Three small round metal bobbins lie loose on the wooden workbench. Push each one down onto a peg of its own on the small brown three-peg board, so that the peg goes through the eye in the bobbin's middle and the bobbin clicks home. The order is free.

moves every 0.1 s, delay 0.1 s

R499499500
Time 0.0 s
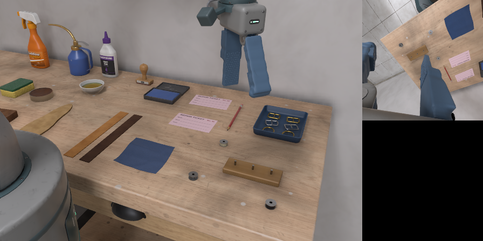C529 R524565403499600499465500594090e448451376

R499499505501503498500
R499498512503508494500
R499498518505512491500
R499498520506513490500
R500498521506513490500
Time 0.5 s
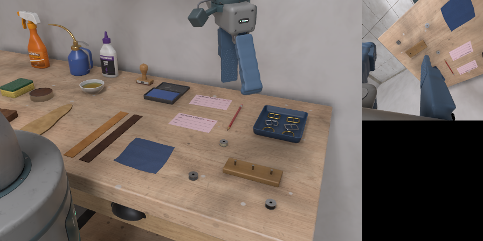C529 R524565408506600503474499597090e445450376

R500498521505513491500
R500499520505513491500
R500498520505513490500
R499498519505513490500
R499498519506513490500
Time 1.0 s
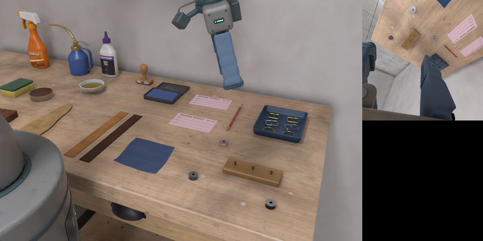C529 R525565420527596508500491600090e439448377

R500498519506513490500
R500498519506513491500
R499498518505511492500
R499499516503508494500
R499498511502505497500
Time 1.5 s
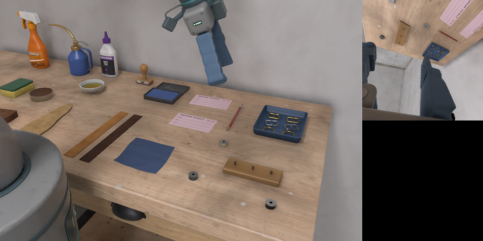C529 R525565429542590510517482597090e436448380

hold
hold
hold
R499499499
hold
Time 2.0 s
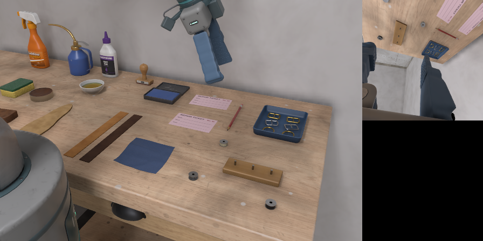C529 R525565432545589509521479596090e436448381

R498498499
hold
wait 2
R499500499
R499503499e501504501
R499509499e501511500
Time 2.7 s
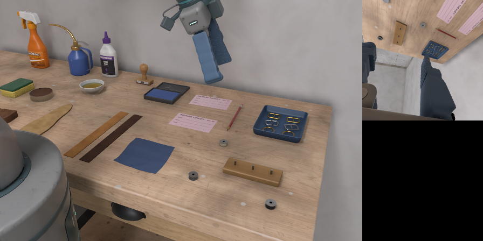C529 R524565432545589509521479596090e436448381

R499516499e500518500
R499522499e502522501
R499527499e504523503
R499525499e503522502
R499521499e501522501
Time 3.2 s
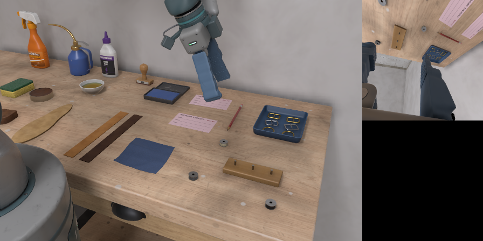C529 R524576431545589509521480596090e436457382

R499518499e500522500
R499520499e501522501
R500521500e502522501
R500520500e501522501
R499520499e501522501
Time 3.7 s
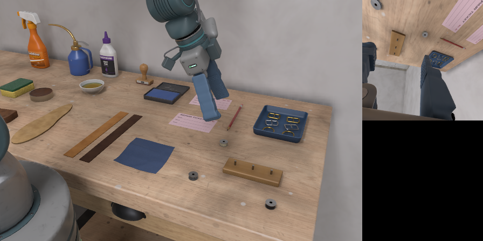C529 R524586431545589509521479596090e436468382

R499519499e500521500
R499519499e500521500
R499518499e499521500
R499513499e497520498
R499506500
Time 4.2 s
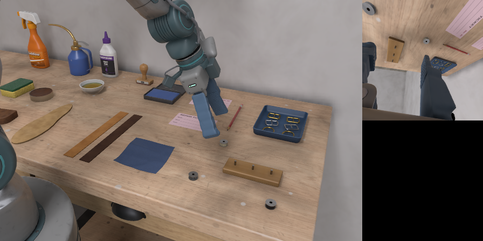C529 R524597431545589509521479596090e436479381

hold
hold
hold
hold
hold
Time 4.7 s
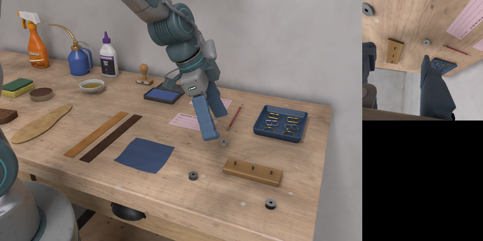C529 R524599432545589509521479596090e436482381

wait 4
R501499500500500499462
R507500507
R514502514500500500460
R516503516500500500460
R514502514501500500460
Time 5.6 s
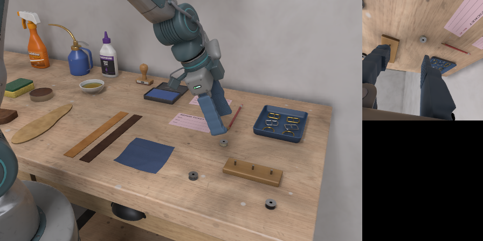C529 R528600436545589509521480596056e438483384

R507499507501500500479
hold
R499499499
hold
hold
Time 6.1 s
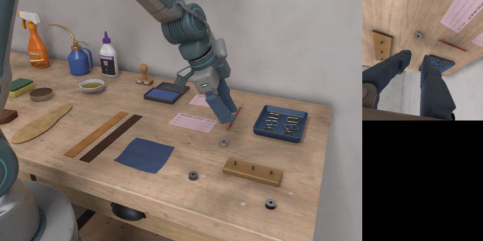C529 R531600439545589509521479595027e442485386

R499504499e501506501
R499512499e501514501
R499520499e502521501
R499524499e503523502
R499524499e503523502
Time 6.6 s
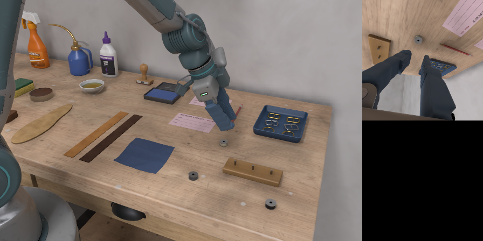C529 R531607439545589510521479595027e442490387

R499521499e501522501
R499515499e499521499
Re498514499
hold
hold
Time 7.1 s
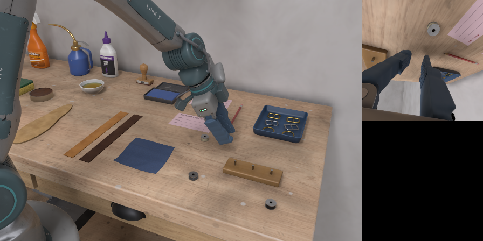C529 R531615438545589509521479595027e442500386

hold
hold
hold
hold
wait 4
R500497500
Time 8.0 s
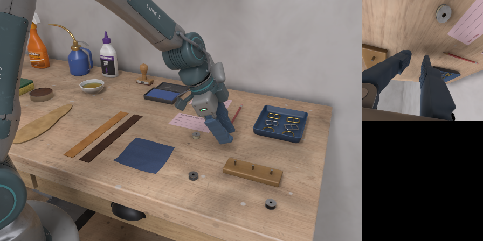C529 R531615439545589509521479595027e442500386

R499493501
R492486504
R483482507500501500500
R472485513500502500500
R464494517500502500500
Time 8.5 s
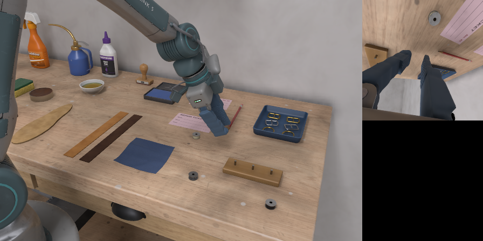C529 R528610440545589509522479595027e438499385

R464504518500502501500
R471510514500502501500
R482513508
R491512503
R497508500
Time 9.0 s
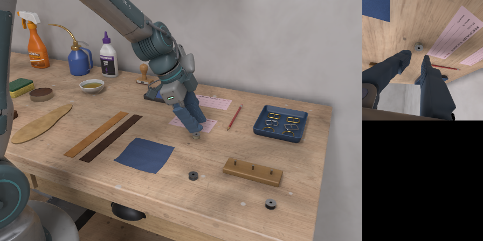C529 R513613448546589507525479595027e433498386

hold
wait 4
R500498499
hold
hold
hold
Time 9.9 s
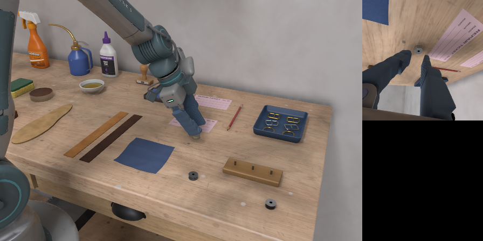C529 R512615448545589507525479595027e434498387

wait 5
R502503498
R504508498
R504511498
R502510499
R501508499
R500505499
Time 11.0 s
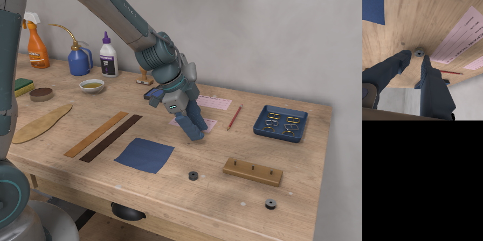C529 R514619448545589507525479595027e436499390

hold
R499500499
R499500499500500500473
hold
hold
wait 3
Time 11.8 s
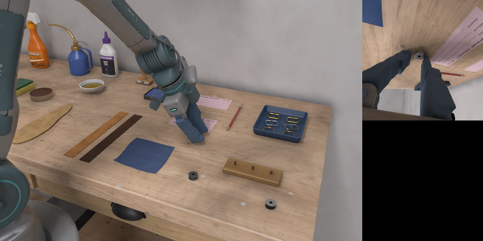C529 R514621448545589507525480595027e437500391

hold
hold
hold
hold
R500488499
R501478497
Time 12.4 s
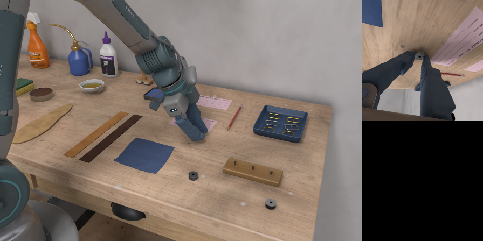C529 R514621448545589507525480595019e437500391

R507470487501500500500
R516472476501499500500
R524481465
R528492460500499499500
R529498458500499499500
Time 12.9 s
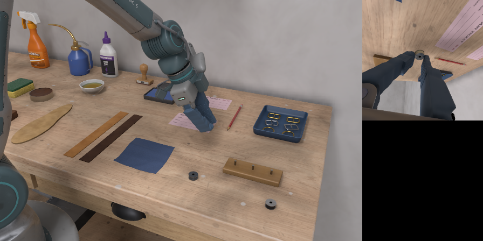C529 R519610441545589509524478595019e433497382

R529499457501499499500
R529499457501499499500
R529499458500499499500
R527499460
R524499464500499499500
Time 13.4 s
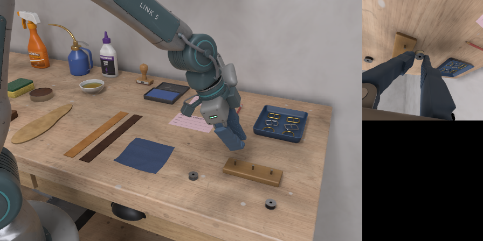C529 R536609418545589512522477595019e438497376

R518500473
R511501483
R505500492
hold
hold
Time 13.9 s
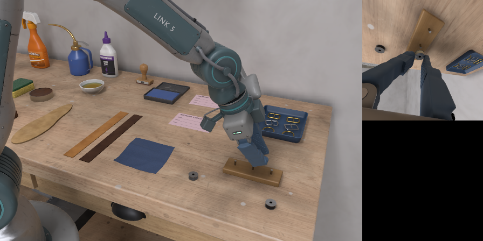C529 R545610406545588512521476595019e442498374

hold
hold
hold
R498499501
hold
hold
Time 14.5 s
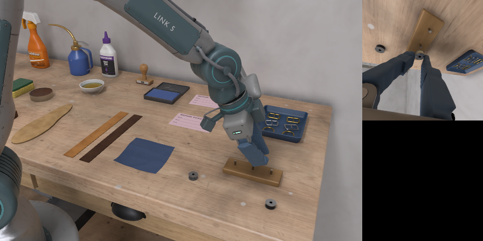C529 R545610407545588512521476595019e442498374

R499499500
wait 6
R498505501
R498510503
R499510503
R499505501
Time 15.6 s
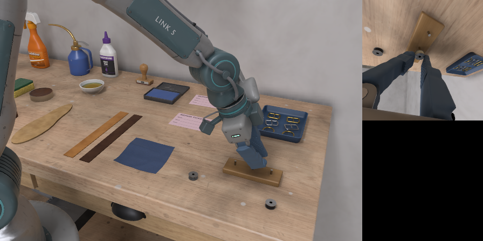C529 R545613408545588512520476595019e443499374

R498504499
R499506499
R499507500
R500507500
R500505500
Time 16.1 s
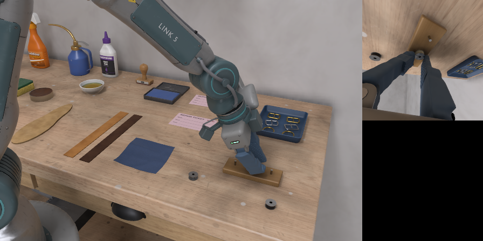C529 R544617408545588512521476595019e445499375

R500505500
R500506500
R501508500
hold
hold
